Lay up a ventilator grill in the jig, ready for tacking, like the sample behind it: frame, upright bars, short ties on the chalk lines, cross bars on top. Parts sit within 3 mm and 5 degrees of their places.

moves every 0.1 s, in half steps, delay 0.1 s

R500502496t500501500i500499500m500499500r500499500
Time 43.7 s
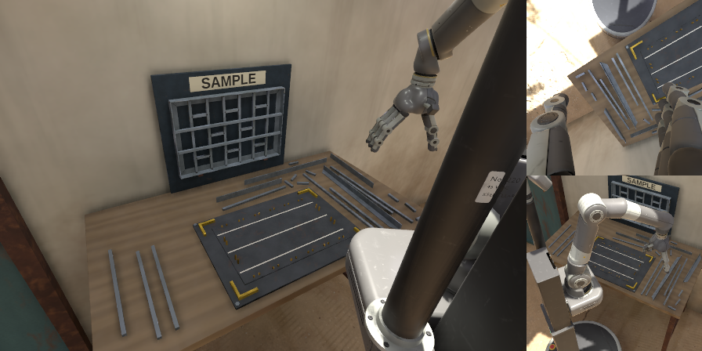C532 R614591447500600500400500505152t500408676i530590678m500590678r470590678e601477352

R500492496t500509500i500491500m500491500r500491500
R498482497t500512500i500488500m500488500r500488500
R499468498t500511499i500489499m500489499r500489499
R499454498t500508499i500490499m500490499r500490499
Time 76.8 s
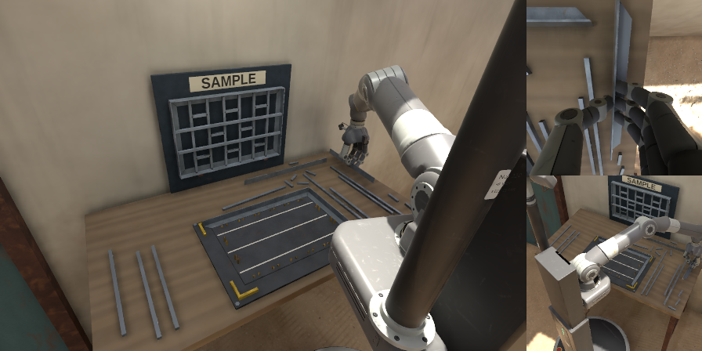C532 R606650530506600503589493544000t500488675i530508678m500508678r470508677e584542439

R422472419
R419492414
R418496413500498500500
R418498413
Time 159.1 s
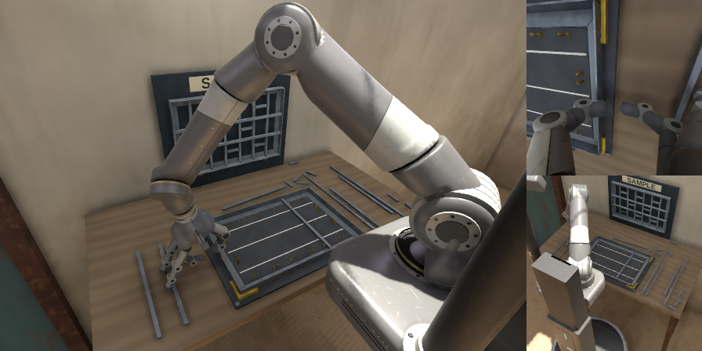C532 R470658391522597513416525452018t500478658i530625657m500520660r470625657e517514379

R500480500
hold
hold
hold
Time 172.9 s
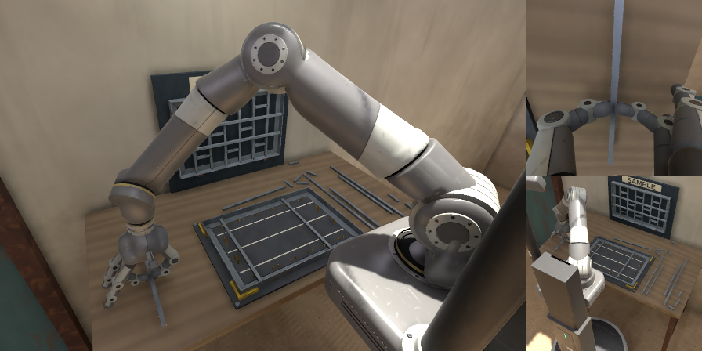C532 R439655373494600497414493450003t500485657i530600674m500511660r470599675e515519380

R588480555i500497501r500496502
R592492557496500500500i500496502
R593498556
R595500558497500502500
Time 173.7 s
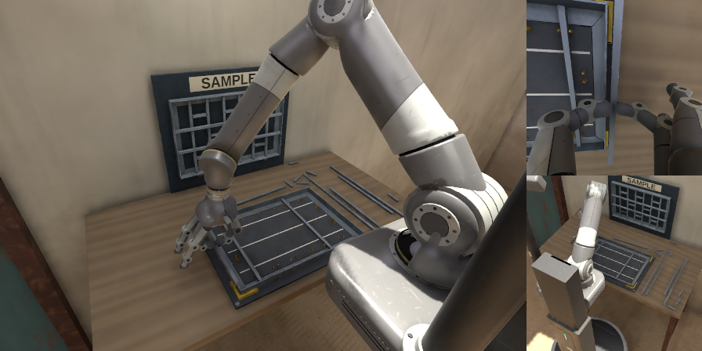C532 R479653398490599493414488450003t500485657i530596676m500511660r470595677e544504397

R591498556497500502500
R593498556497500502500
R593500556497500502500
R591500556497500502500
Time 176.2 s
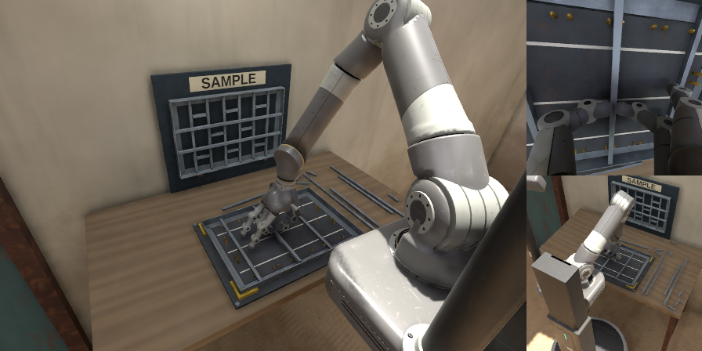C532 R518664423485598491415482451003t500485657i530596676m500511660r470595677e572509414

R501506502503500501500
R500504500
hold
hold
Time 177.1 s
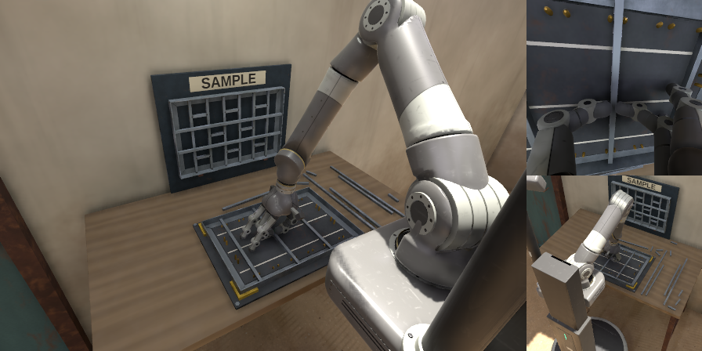C532 R518666423485599492415483451005t500484657i530596676m500513661r470595677e570509414

Rt500495500m500503499
hold
Rt500496501
hold
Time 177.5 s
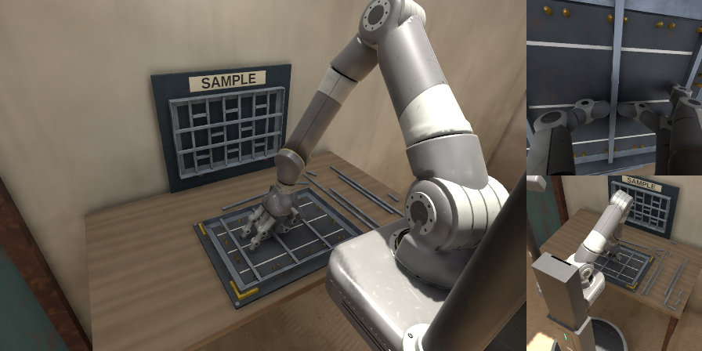C532 R518666423485599492415483451012t500480656i530596676m500516660r470595677e570509414

Rt500497501
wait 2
R500482500t500495502i500514492m500503500r500515492
R501462502499504498500i500521487r500520488
R502446511501522494500t500499501i500520487r500521487
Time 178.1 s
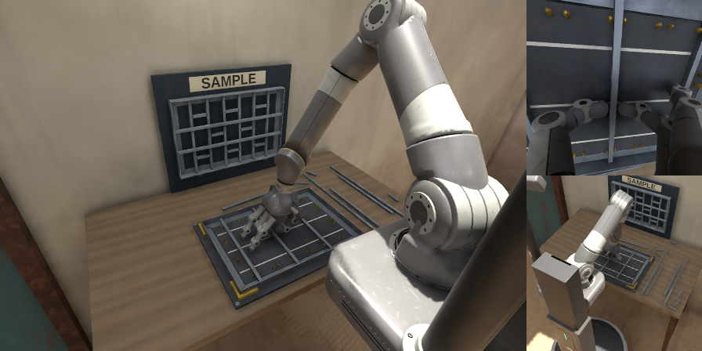C532 R518663423485599492415483451017t500477657i530602673m500517660r470601673e572506412

R502442522505540490500t500502500i500515489r500516489
R501460528506550484500i500510492m500501500r500512491
R503484531504554481500i500507494r500507494e450486470
R503496534501556480500e450502485
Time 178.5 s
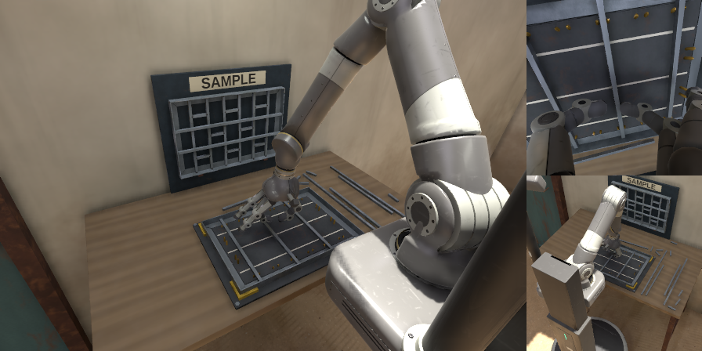C532 R519653428493600499402493480019t500477658i530621660m500519660r470622659e565499402

R503500534500556481500i500502498r500502498
R502500532500554481500r500504496
R504500533498554482500i500501499
R506500534495556482500
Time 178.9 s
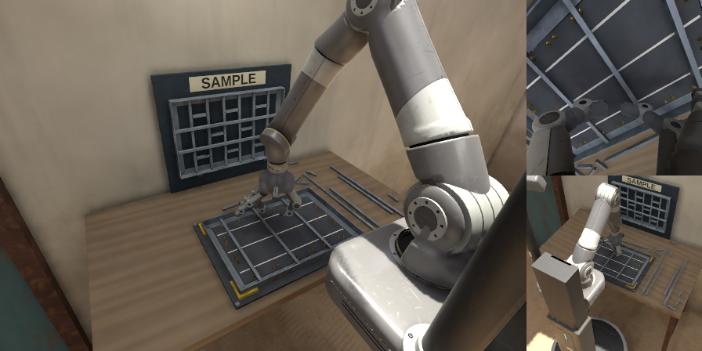C532 R520653435507600498403507523019t500478658i530624657m500520660r470622660e555502401

R504500536494556483500
R503500534490554485500
R504502533489552486500
R506502532490548488500
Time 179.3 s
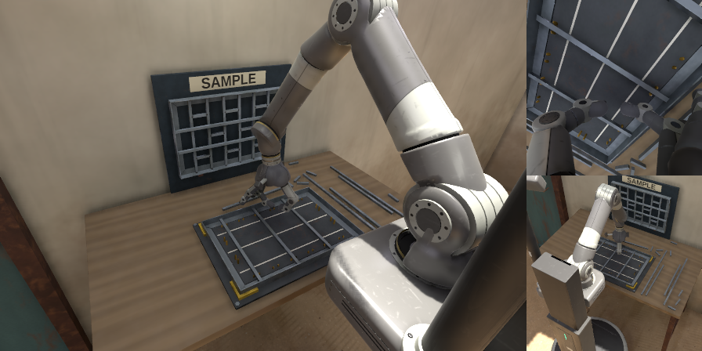C532 R521653443516598486423521561019t500478658i530624657m500520660r470622660e550509406

R503500527491542489500
R502500518493530493500
R503500512496518498500
hold
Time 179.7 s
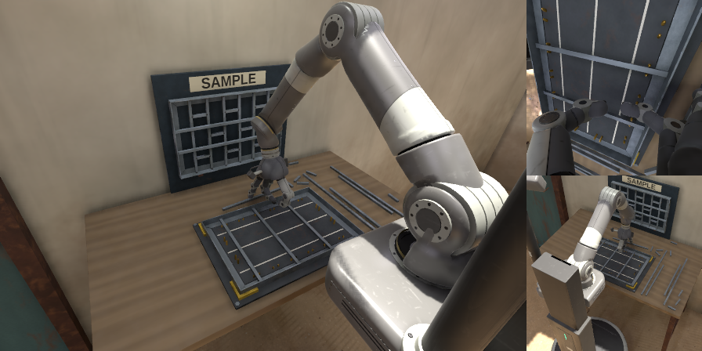C532 R522653447518595475445530578019t500478658i530624657m500520660r470622660e549515411

R501500502500502500500
hold
hold
R499512498500498500500
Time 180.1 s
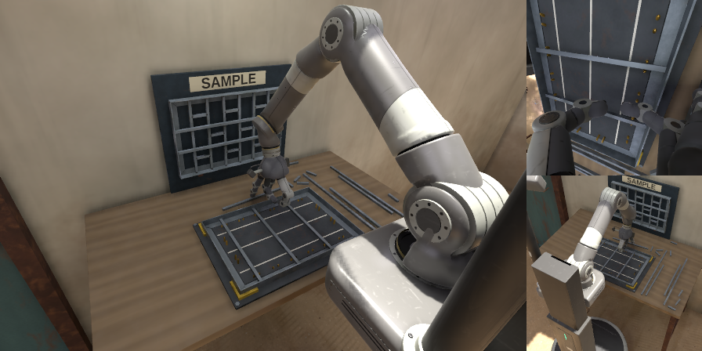C532 R522653448517595475447531579019t500478658i530624657m500520660r470622660e549515411

R497524499
R497526499
R500522500
R499512503
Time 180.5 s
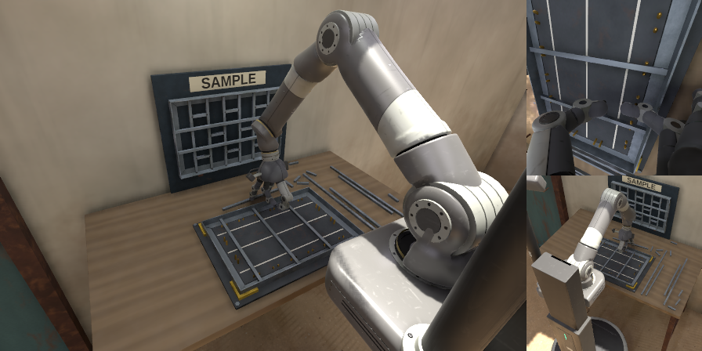C532 R522658448517595474446531578019t500478658i530625657m500520660r470622660e548518413

R496506505
R494500506497500499500
R494496509495500496500i500499501
R490490518492500495500i500499502
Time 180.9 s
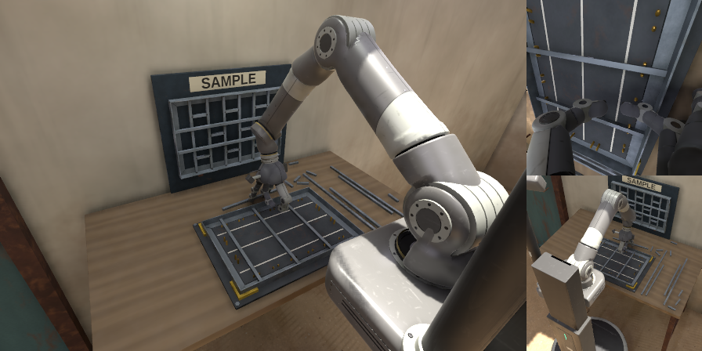C532 R521659449518595473447532578019t500478658i530624657m500520660r470622660e547521414

R484486522490500492500
R487488520491500494500i500501499
R491492513495500496500i500502498r500503498
R498490504r500503497
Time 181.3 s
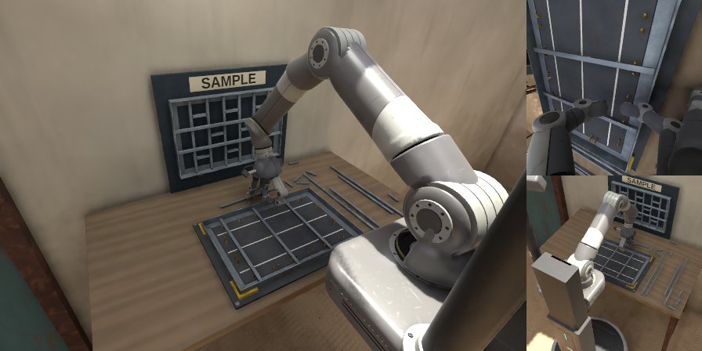C532 R518656453522592467448540576019t500478658i530623659m500520660r470621660e545526416

R502486499r500503497
R502476499r500503497
R502472499r500501499
R500482500
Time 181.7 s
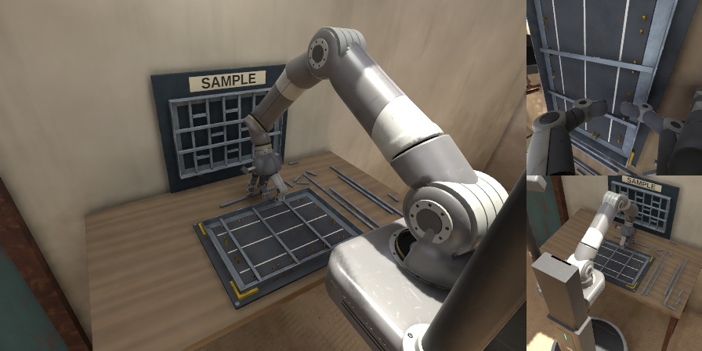C532 R518652453523592467448540576019t500478658i530624657m500520660r470625657e545523415

R500494500497500499500
hold
R500500500500500500500
hold
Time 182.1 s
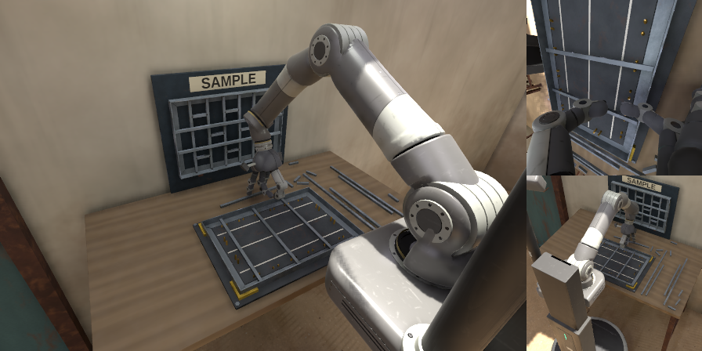C532 R518650453523591466448541575019t500478658i530624657m500520660r470625657e545523415

hold
R492500510508500505500
R483500525516500511500
R470498543529500519500
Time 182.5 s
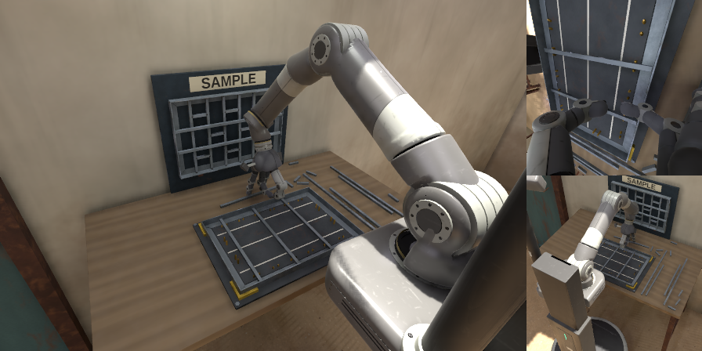C532 R517651455520593470447536577019t500478658i530624657m500520660r470625657e546521414

R457502559539502527500
R450510570542502528500
R449522576537502524500
R456536569522500516500
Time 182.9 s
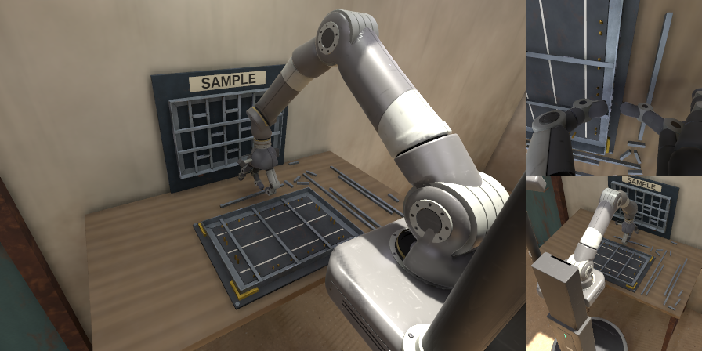C532 R507652469503600497444504583019t500478658i530624657m500520660r470625657e547518412

R466544555510500508500
R477536538
R485522524
R495510510
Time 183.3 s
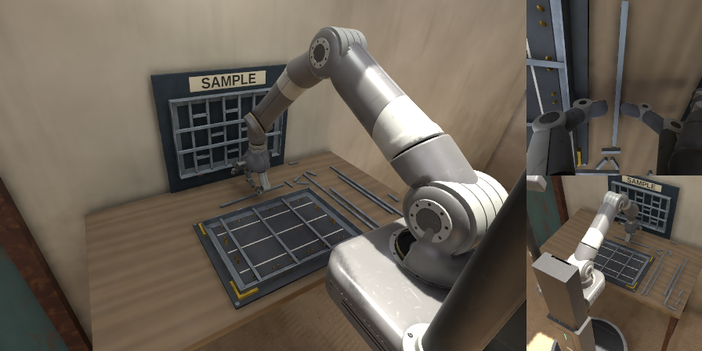C532 R500660480498600503445496583019t500478658i530624657m500520660r470625657e545527417

R499504503
hold
R500500500501500502500
hold
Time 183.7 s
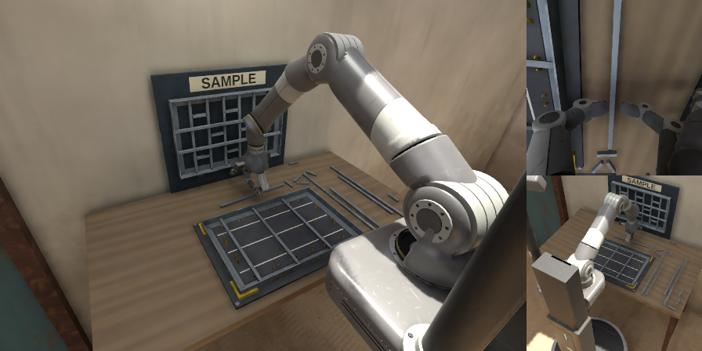C532 R500661481497600504445495583019t500478658i530624657m500520660r470625657e545527417

hold
R501516497
R501532497
R502534499
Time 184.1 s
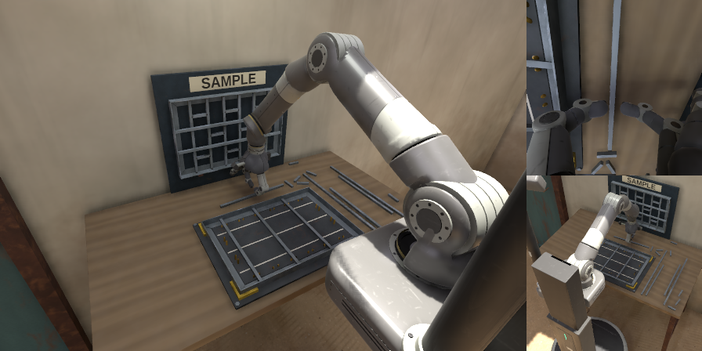C532 R500663480497600504445495583019t500478658i530624657m500520660r470625657e544529418

R500526500
R500518500
R500512500
R500508500
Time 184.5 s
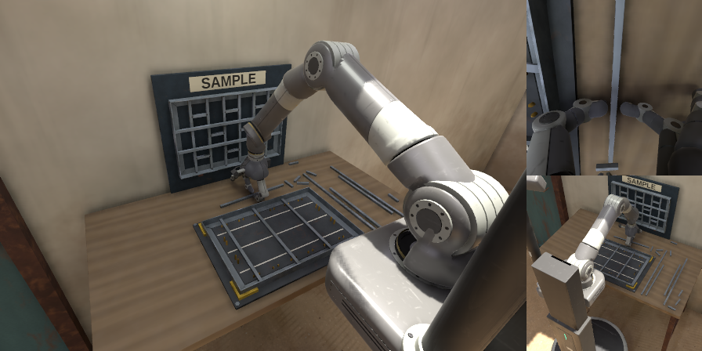C532 R500669481497600504445495583018t500478658i530624657m500520660r470625657e544532419

hold
Rt500500501
hold
Rt500503501m500496500
Rt500504501m500495500
hold
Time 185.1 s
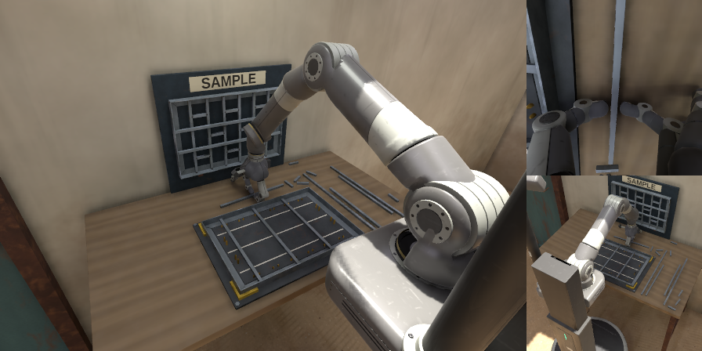C532 R500669480497600504445495583014t500480657i530624657m500517660r470625657e544532419

Rt500503501m500495500
Rt500503501m500495500
Rm500499500
Rt500503501m500501500
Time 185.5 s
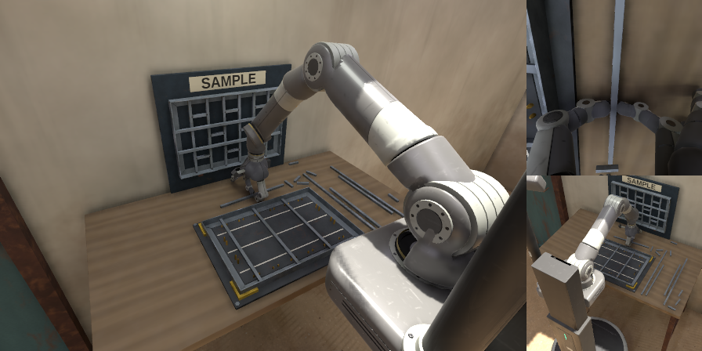C532 R500669480497600504445495583007t500483657i530624657m500514660r470625657e544532419

Rt500503498i500497502m500491495r500497503
Rt500508495i500493506m500482489r500493506
Rt500513492i500493506m500475484r500493506
Ri500492506r500492506
Rt500513493i500492506m500477486r500492506
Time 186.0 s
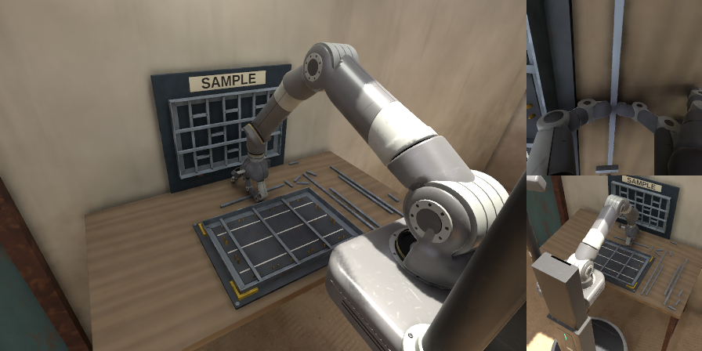C532 R500669481497600504445495583004t500484656i530617663m500511659r470618663e544532419

Ri500492506r500492506
Ri500492505r500492505
Rt500514492i500492505r500492505
R501500497i500492505r500492505
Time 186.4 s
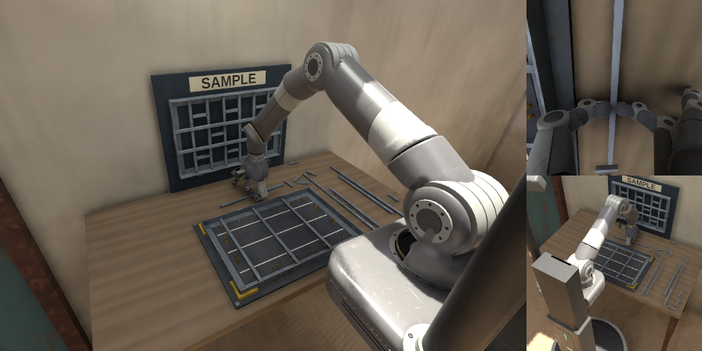C532 R500669481497600505445494583003t500484657i530610668m500511659r470611668e544532419

R502486496i500492505r500492505
R503466493499504498500i500492505r500492505
R501438480500514500500i500492505r500492505
R501420461502526499500i500492504r500493503
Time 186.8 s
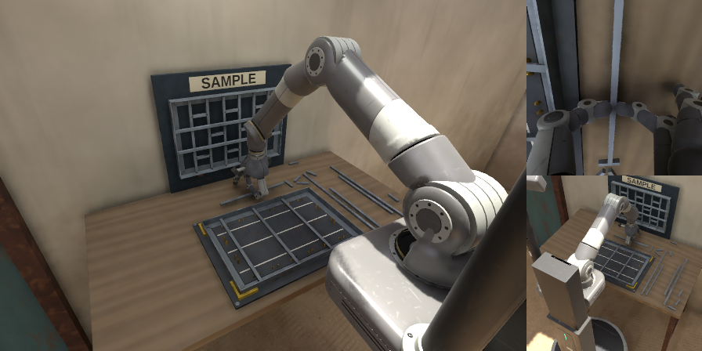C532 R500662479497600505449494586003t500484657i530602673m500511660r470602673e544526416

R505436445502538499500
R505466435503546501500
R507490434503548498500i500497501r500497501
R506496432503548498500
